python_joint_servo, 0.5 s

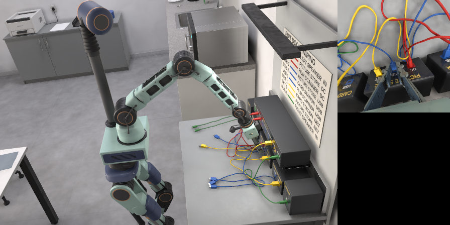R joints -1 50 -3 94 10 14 -9, 663 -9 53, 37 0 -93, 1 100 0, 17. Torso joints 398. Base. Camera 313 -1231 1160, -6 83 -55, 99 -2 -13
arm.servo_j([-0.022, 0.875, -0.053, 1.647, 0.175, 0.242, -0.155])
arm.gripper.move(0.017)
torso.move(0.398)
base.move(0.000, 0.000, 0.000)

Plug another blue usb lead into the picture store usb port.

arm.servo_j([-0.026, 0.901, -0.058, 1.598, 0.174, 0.254, -0.150])
arm.gripper.move(0.000)
